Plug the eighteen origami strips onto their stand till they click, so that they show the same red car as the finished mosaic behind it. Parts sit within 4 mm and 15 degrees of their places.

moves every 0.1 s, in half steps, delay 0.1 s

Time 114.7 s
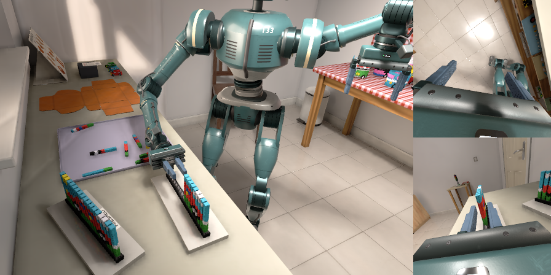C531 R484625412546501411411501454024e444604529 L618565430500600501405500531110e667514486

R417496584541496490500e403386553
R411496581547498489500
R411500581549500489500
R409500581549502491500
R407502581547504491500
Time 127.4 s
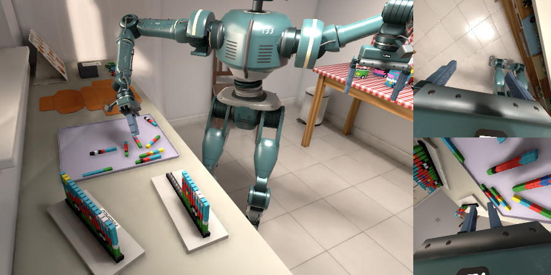C531 R438630478533569436520562576024e421548575 L618565430500600501405500531110e667514486

R475516559538548466500
R479518557538550468500
R479518553538552470500
R483520549536552472500
R487522545534552474500
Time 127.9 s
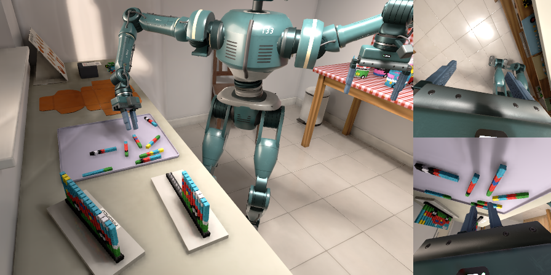C531 R432634493527580447567524571024e423542580 L618565430500600501405500531110e667514486

R492526542531550476500
R494530536527544479500e500498502
R499534524519530487500
R501536510508516494500
R504526504
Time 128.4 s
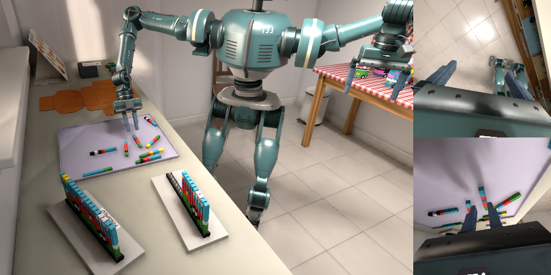C531 R431641500524586455588501548024e423541580 L618565430500600500405500531110e667513486

hold
hold
hold
hold
R507506490502498500500
R513514483
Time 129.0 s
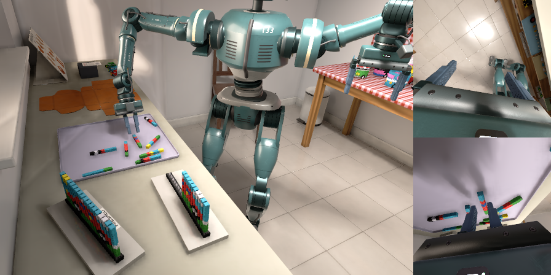C531 R431644500523587456588500547024e422543578 L618565430500600501405500531110e667514486

R513520483500498500500
R507522488
R505520490
R504516492
R504512494
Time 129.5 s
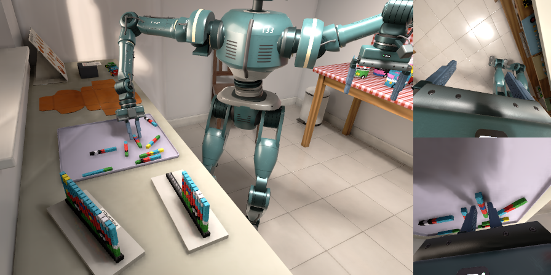C531 R434648497524587456588500548024e421547574 L618565430500600501405500531110e667514486

hold
R500504498
hold
R500500500
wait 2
R500500500500500500485
hold
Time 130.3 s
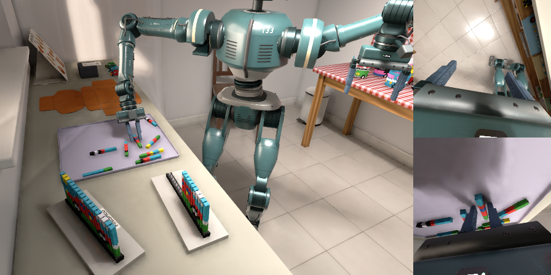C531 R434650496524587456588500548023e420548573 L618565430500600501405500531110e667514486

hold
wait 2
R500500500500500500495
R502488498
R506464492
R515446483496490504500
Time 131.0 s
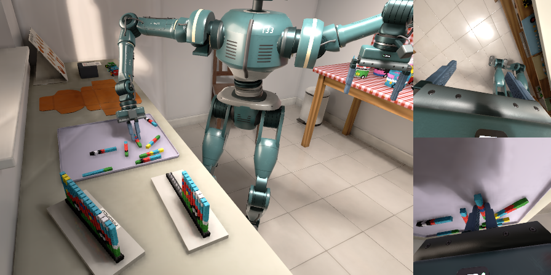C531 R434647496524587456588500548013e421547574 L618565430500600501405500531110e667514486

R526440469487472511500
R532446462479456519500
R532456462475446525500
R532466462472444528500
R534470458470444530500
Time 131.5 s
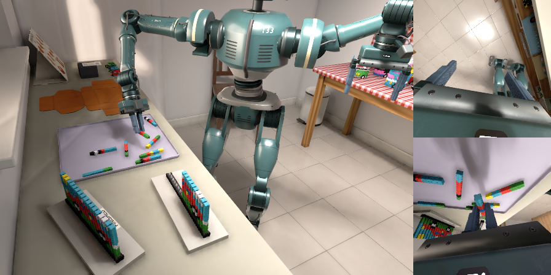C531 R442634487527583451561525575013e421545575 L618565430500600501405500531110e667514486

R537474456470444530500
R539474454470444530500
R541476452470446532500
R543478450470448532500
R543480448470450534500
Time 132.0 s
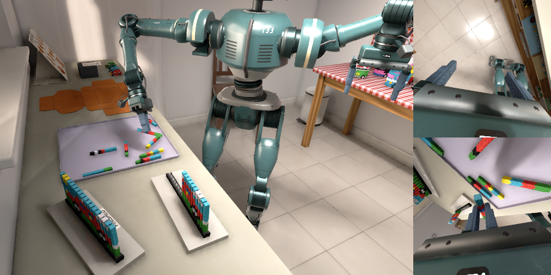C531 R452627475531576443508557581013e419550570 L618565430500600501405500531110e667514486

R545480446468450534500
R545482446468452534500
R545484446468454536500
R545488444468454538500
R543490444468454538500e497530452
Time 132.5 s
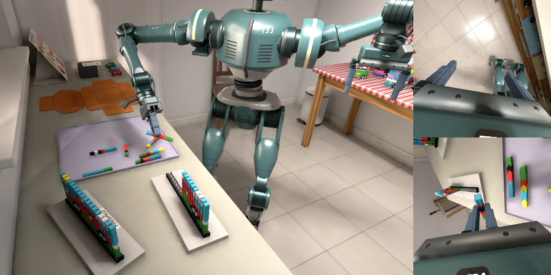C531 R464623460534569436455571554013e418559560 L618565430500600501405500531110e667514486

R543490444466456538500e499526448
R543490444466456540500e501528450
R543494446466458540500e505532448
R541494446466460542500
R541496448466460542500
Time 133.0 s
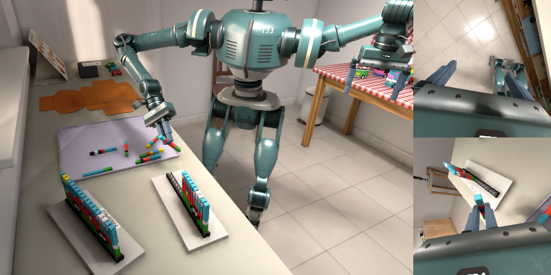C531 R475621447536562430421560512013e418565549 L618565430500600501405500531110e667514486

R541498446465460544500
R539500448465462544500
R537502450463462546500
R537504448465466544500
R541508442470472538500
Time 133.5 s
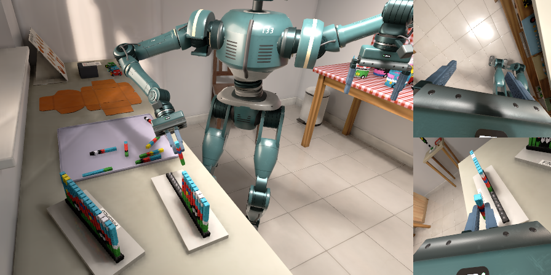C531 R485621434539553425408520466013e421572536 L618565430500600500405500531110e667514486

R537512444481480525500
R529514454491490512500e521510449
R518510469
R509504486
hold
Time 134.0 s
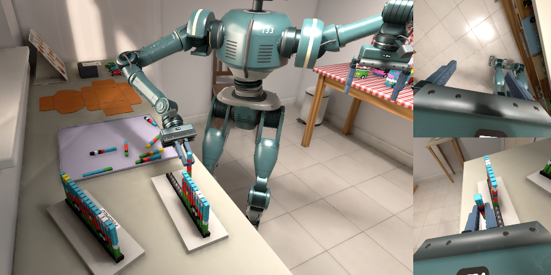C531 R493624422540550423411501454013e427576522 L618565430500600501405500531110e667514486

hold
R500500500
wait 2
R487502481498500500500
R476506465
R476506457496500500500
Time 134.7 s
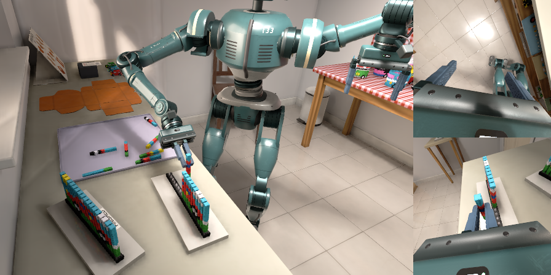C531 R491624418540549423411500454013e428576520 L618565430500600501405500531110e667514486

R482506461
R490504469
R495504476498500498500
R499502484
R501502490
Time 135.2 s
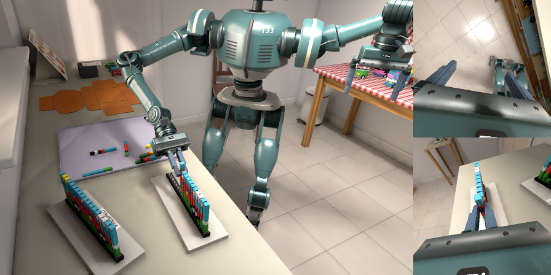C531 R488626411541548422411500454013e430574515 L618565430500600501405500531110e667514486

R500504494
R500508498
R500512500
R500516500
R500518500
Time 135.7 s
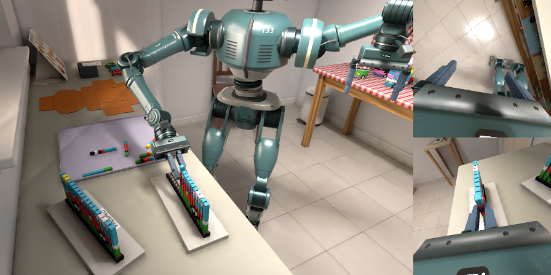C531 R488627410541548422411500454013e430575514 L618565430500600501405500531110e667514486

R500518500
R500512500
hold
R500506500
hold
R500500500500500500500
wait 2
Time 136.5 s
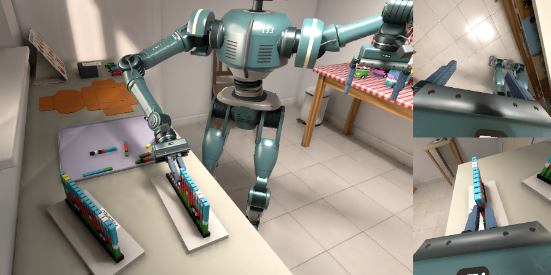C531 R488630410541547422411500454013e431577514 L618565430500600501405500531110e667514486

hold
R500502500500500500511
hold
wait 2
R498498498
R496496502
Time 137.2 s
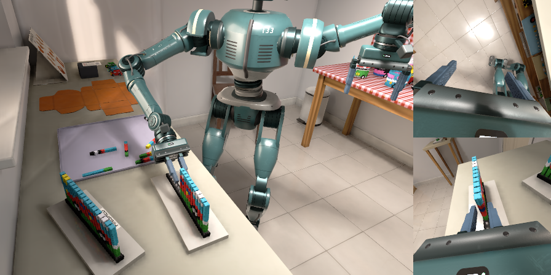C531 R488630410541547422411500454024e431577514 L618565430500600501405500531110e667514486

R489488517
R478478539500502498500
R463472560509508488500
R454474572517516479500
R454480568526526467500
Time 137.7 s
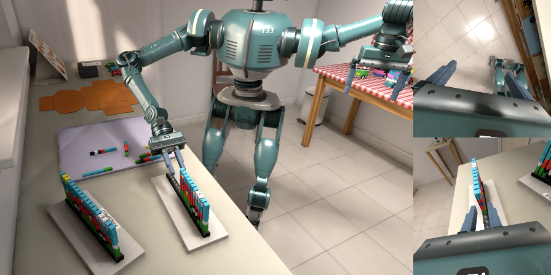C531 R482625419540548422410506458024e424573526 L618565430500600501405500531110e667514486

R458488562532532458500e475470559
R461492554535536454500e479470551
R459494552533536456500
R459496554532538458500
R459498554532540458500
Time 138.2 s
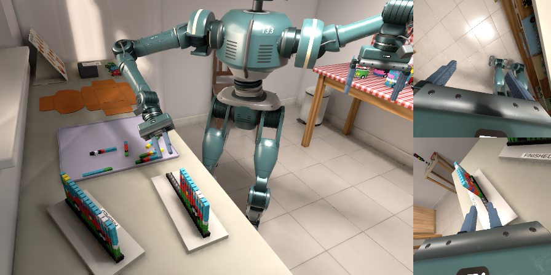C531 R471622434536556425412548493024e419566541 L618565430500600501405500531110e667514486

R459502556532540458500
R457504556530540458500
R455506556530542460500
R455506556530544460500
R457506554530544462500
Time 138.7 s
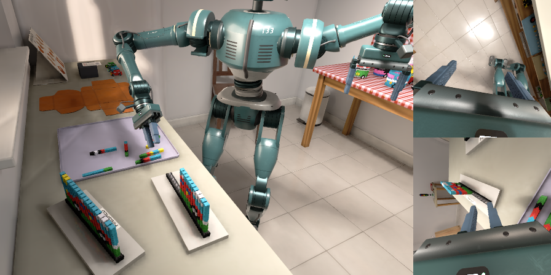C531 R459623449531564430442571540024e418560555 L618565430500600501405500531110e667514486

R455508554528546462500
R455510554528546462500
R457512554528546462500
R457514552526548463500
R457516552526550465500
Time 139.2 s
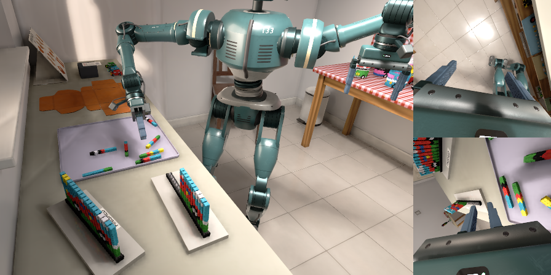C531 R449625462527571435487569571024e418555564 L618565430500600501405500531110e667514486

R457516550526550465500
R459516546526552465500
R459520544526552465500
R462520542524554467500
R464520540524556467500
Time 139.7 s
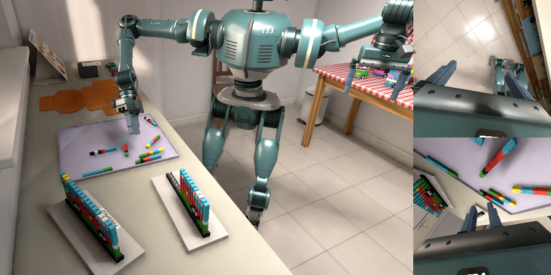C531 R437630476522579442548543577024e420548573 L618565430500600501405500531110e667514486

R468522536524556469500
R470524532522558469500
R470524528522558471500
R473526525520554473500
R477532519515548477500
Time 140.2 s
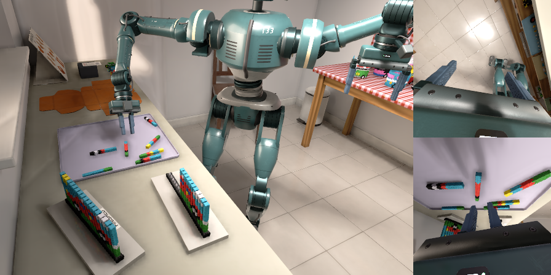C531 R429635484516584448586514550024e421546574 L618565430500600501405500531110e667514486

R483538511511532485500
R490536501504514494500
R494524498
hold
R500500500500500500500
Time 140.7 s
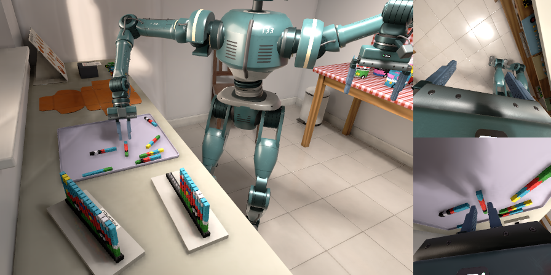C531 R425643486514586452596500528024e420549572 L618565430500600501405500531110e667514486

hold
hold
R505516486
R507530476
R507530478
R503520486
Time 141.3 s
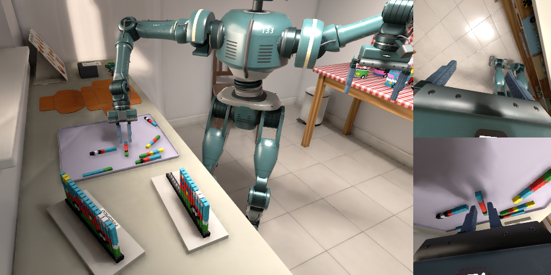C531 R426646484514586452596500528024e419552569 L618565430500600501405500531110e667514486

R502512494
R502508496
R500504498502500500500
hold
hold
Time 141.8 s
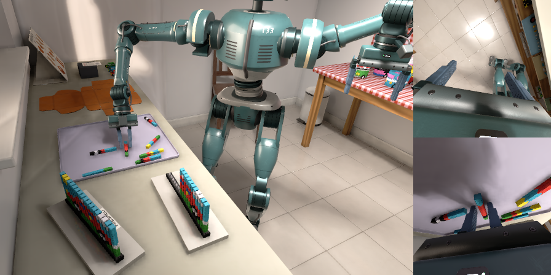C531 R427650482514587452596500528024e419555567 L618565430500600501405500531110e667514486

hold
R500500500500500500485
hold
hold
hold
R502486498
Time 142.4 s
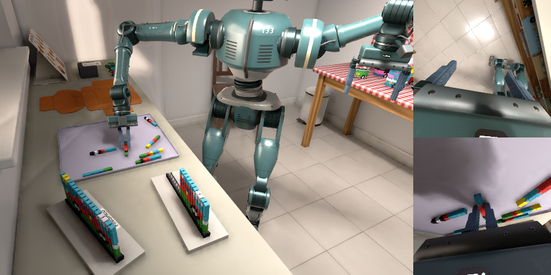C531 R427650482514587452596500528014e419555567 L618565430500600501405500531110e667514486

R504462492500500500495
R507444482496488506500
R514440471489468515500
R520446465483450523500
R522456465480440529500
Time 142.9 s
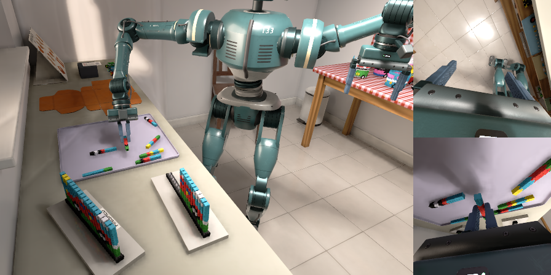C531 R429639477515585450590508542013e419552569 L618565430500600501405500531110e667514486

R522466467478438531500
R526472465476438533500
R528474464476440533500
R532474460474440535500
R536476460474442537500
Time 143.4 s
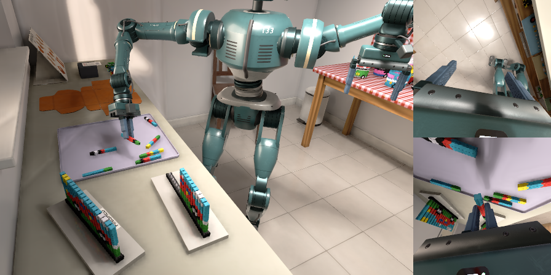C531 R435631469520580444554538575013e419553567 L618565430500600501405500531110e667514486

R538478460474442537500e493506478
R542480460474444537500
R542480460472446538500
R548486463472446538500
R548484461472446540500
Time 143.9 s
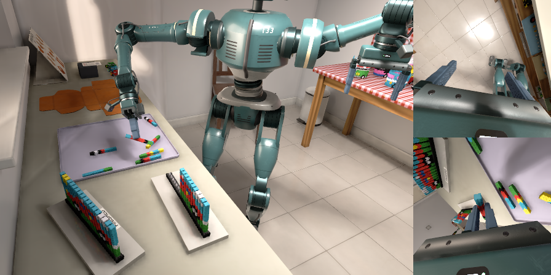C531 R446625458526573436490568573013e418556560 L618565430500600501405500531110e667514486

R552486461470448542500
R554488461470450540500
R554492463470452540500
R554492463468452542500
R556494465467454544500
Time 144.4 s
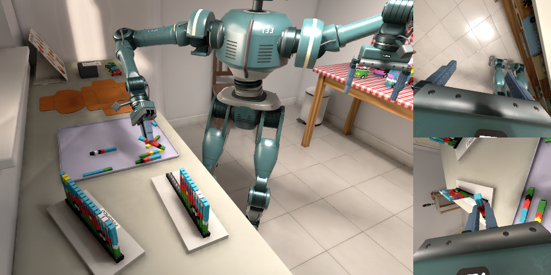C531 R460622447531565431437569536013e418562551 L618565430500600501405500531110e667514486

R556494465467454544500
R556496465467456544500
R554498465467458546500
R554502467465458546500
R552502467465458546500
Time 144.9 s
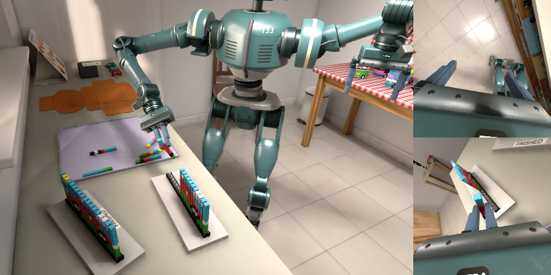C531 R475620438536557426409539486013e420568540 L618565430500600501405500531110e667514486

R554506465465462544500e515524455
R556508459470468540500e521534451
R554510459478478529500e525542453
R540514462491490514500e524538461
R526510471e520526471
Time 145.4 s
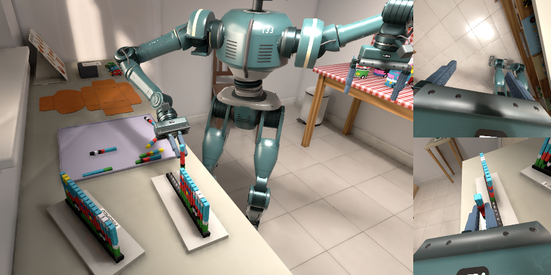C531 R489623428540550423411500454013e425577529 L618565430500600501405500531110e667514486

R511506487e509510486
R502502498
hold
hold
R500500500
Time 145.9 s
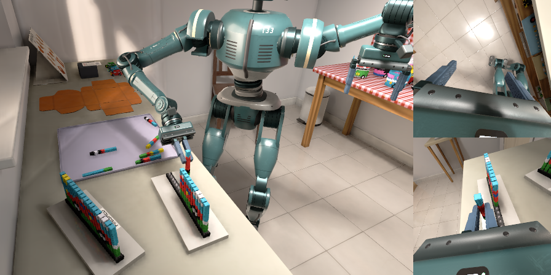C531 R491624426539550423411500454013e426578527 L618565430500600501405500531110e667514486

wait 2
R487504481498500500500
R476506463496500498500
R475506455
R480504459498500498500
R488504467498500500500
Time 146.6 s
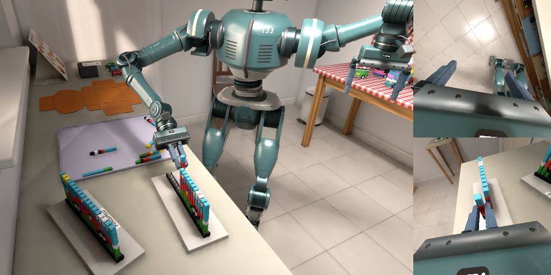C531 R487625418540548422411500454013e427577523 L618565430500600501405500531110e667514486

R493504476498500500500
R499502484
R501502490
R502504494
R502508498
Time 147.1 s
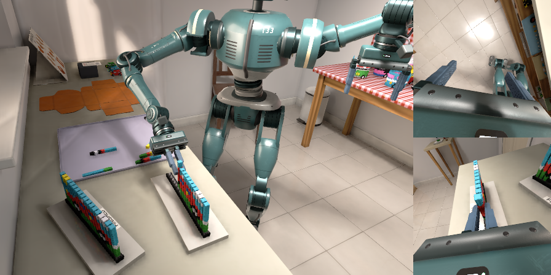C531 R486626413540547422411500454013e428576518 L618565430500600501405500531110e667514486

R500512500
R500516500
R500518500
R500518500
R500512500
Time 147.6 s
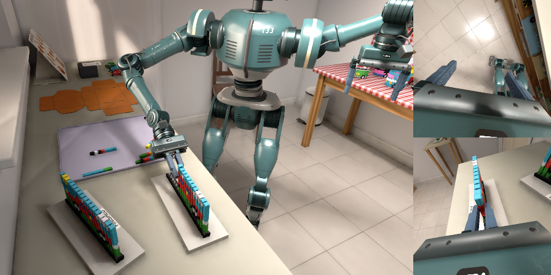C531 R487630413541547422411500454014e430578518 L618565430500600501405500531110e667514486

hold
hold
R500504500500500500511
R498502500
hold
hold
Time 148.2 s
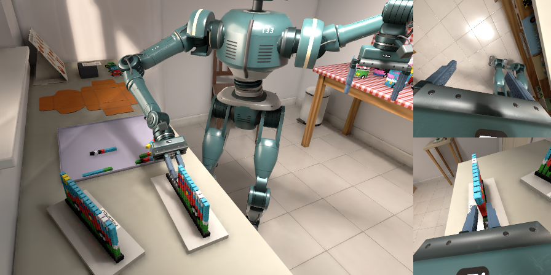C531 R486630413541547422411500454024e430579518 L618565430500600501405500531110e667514486

R500498500
R500496502
R493486520
R482478543502500502500e474476537
R472474569515500513500
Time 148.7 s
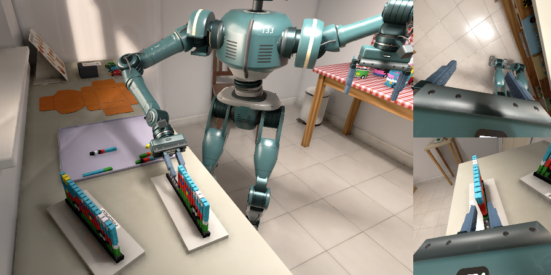C531 R485628416540547422411500454024e429578520 L618565430500600501405500531110e667514486

R467474584529500526500
R467478594538498532500
R468488600546498537495
R468494606548496537500
R468498608548496535500e489450517
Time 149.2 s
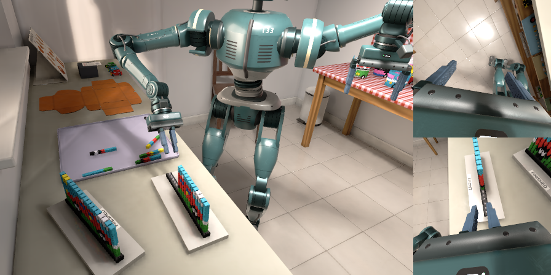C531 R476623442523579443413490451019e419559531 L618565430500600501405500531110e667514486

R466502610548496535500
R466504612550494533500
R466508614550494531500
R466508614548494531500
R465512616548494531500
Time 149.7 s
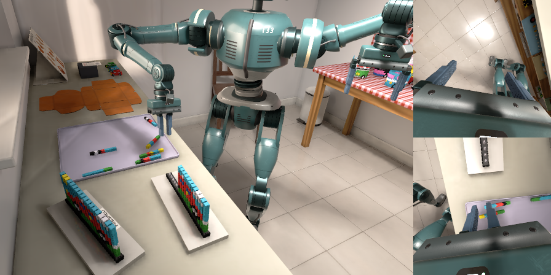C531 R467624471498598481419488443019e418552534 L618565430500600501405500531110e667514486

R466514614550494529500
R468518612551494527500e503496488
R468520612551494527500
R466522612551494525500
R464526614547496523500
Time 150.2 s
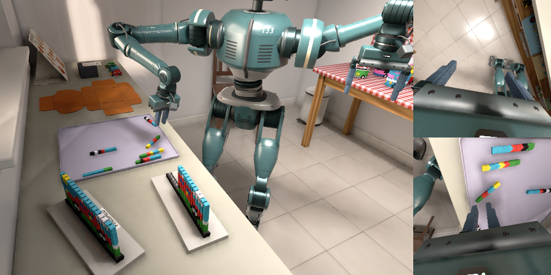C531 R458628500474594523424495435019e418552534 L618565430500600501405500531110e667514486

R461532618531498516500
R461540622518498509500
R464546612
R467548594502500500500
R472542565
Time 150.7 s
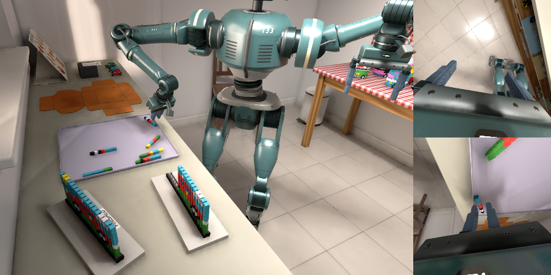C531 R449638527467587537426500433019e417555548 L618565430500600501405500531110e667514486

R482534541
R489520517
R496508506
hold
hold
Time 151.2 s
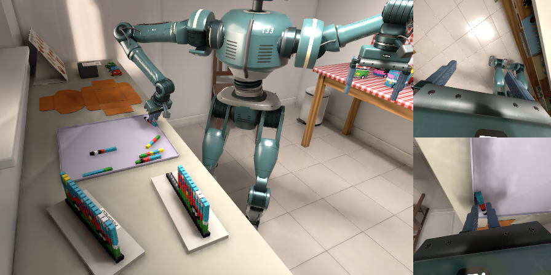C531 R445644534467587537425500433019e417555558 L618565430500600501405500531110e667514486

hold
R491512510
R483524519
R485524517
R492516508
R494508500
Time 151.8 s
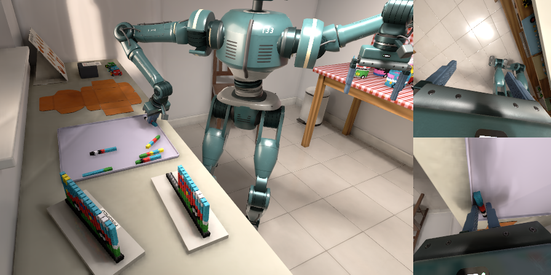C531 R443647537467587537425500433020e418556560 L618565430500600501405500531110e667514486

R490506497e502504506
R488506493e502506504
R486506493
R486510493
R488512493
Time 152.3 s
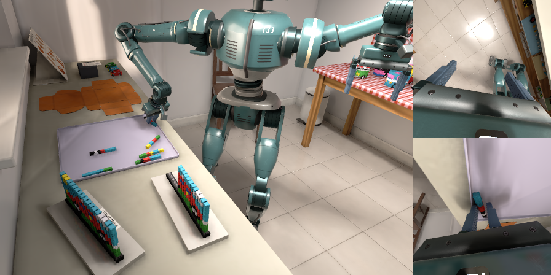C531 R442648537468587538425502434022e418556560 L619565430500600500405500531110e667513486

R488514493498500504500
R488514493
R488514493
hold
hold
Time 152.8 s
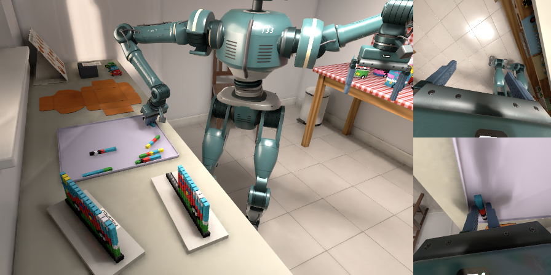C531 R441650536467587538425501434019e418557559 L618565430500600501405500531110e667514486

hold
hold
R500500500500500500490
hold
hold
hold
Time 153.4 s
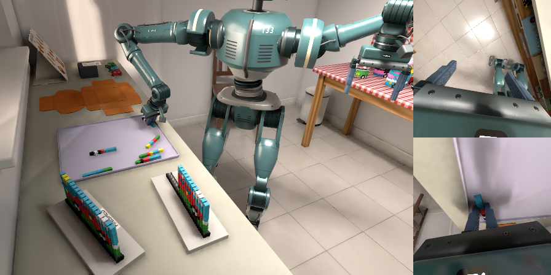C531 R441650536467587538425500434014e418557559 L618565430500600501405500531110e667514486

R500488496
R501466488500500500495
R504446466
R508434436
R513434409498500498500
